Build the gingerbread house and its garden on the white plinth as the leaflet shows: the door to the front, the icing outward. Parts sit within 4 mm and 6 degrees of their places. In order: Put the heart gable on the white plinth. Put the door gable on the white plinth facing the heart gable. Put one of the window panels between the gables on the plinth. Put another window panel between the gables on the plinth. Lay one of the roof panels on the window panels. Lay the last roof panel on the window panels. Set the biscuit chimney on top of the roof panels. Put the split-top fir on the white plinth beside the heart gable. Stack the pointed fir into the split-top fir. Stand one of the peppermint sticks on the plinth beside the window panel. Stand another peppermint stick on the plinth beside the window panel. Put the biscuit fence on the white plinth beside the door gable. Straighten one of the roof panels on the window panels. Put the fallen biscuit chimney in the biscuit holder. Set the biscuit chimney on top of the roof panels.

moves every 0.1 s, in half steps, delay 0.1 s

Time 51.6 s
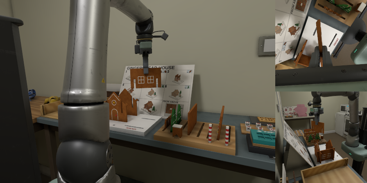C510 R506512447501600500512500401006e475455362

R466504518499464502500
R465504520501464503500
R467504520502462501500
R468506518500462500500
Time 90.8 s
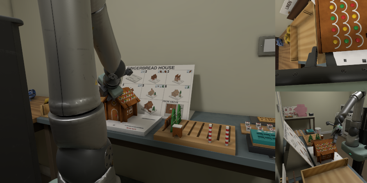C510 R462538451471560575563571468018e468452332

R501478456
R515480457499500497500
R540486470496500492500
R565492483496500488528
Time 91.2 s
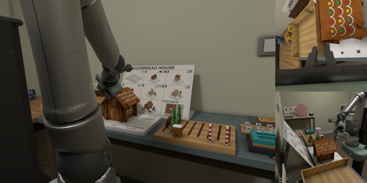C510 R465534442472560575564569468018e465453321

R588498491493502485500
R603502490491502482500
R607504487492502480500
R606504482491502478500
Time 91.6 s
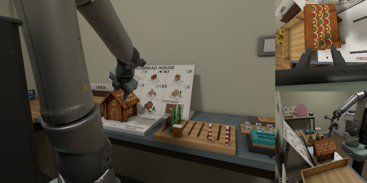C510 R485533439481567572572559464046e464453323

R605508478491502478500
R604508471491502478500
R600508463492504476500
R596510456492504476500
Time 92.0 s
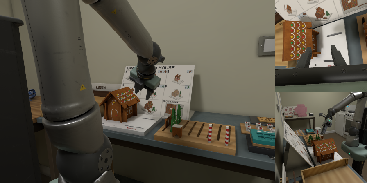C510 R509535433494574567580544459046e465452327

R595510449491502478500
R590510443491502478500
R585510434491502478500
R580510429490502480500
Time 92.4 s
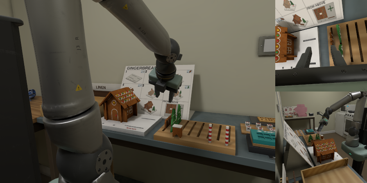C510 R530537421508578563586526456046e466452328

R575512425492504480500
R570512423492504480500
R565512417491502482500
R561512418493502485500
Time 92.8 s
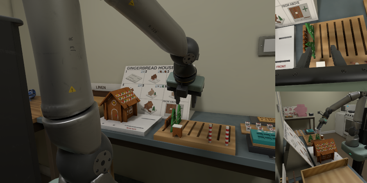C510 R546539404521579557588510453046e466452326

R556512420495502485500
R546512436497502490500
R532510456498502495500
R521506476
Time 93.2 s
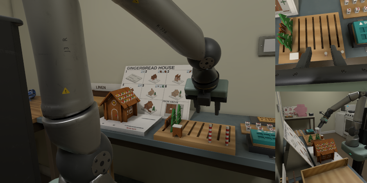C510 R558542388529579555588501452046e467452327

hold
R503502499
hold
hold
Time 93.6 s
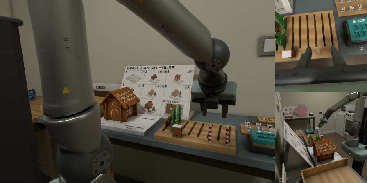C510 R559543386530579554588500452046e468452327

B500504500
B500516500
B500532500
B499545500
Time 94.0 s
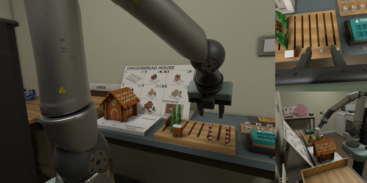C510 R553543389529579554588500452046e462452330

B499550500
B500548500
B500539500
B500525500
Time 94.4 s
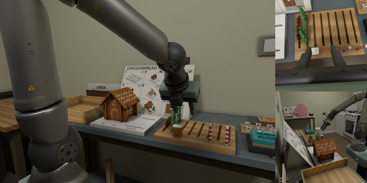C510 R534542399530579554588500452046e443452340

B500509500
hold
hold
hold
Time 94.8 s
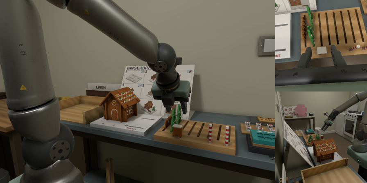C510 R533543400530579554588500452046e441452341

hold
R500502500
R499516502
R501530503
R498528499
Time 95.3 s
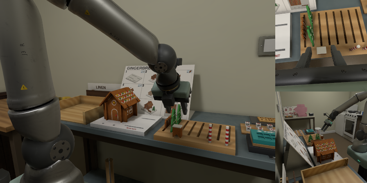C510 R533545400530579554588500452046e443452343

R493524495500498500500
R498532499
R506546508
R508548513
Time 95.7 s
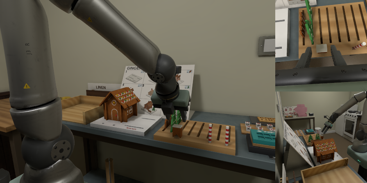C510 R533552400529579554588500453046e447452347

R507542511
R505534510
R504528508
R502516505
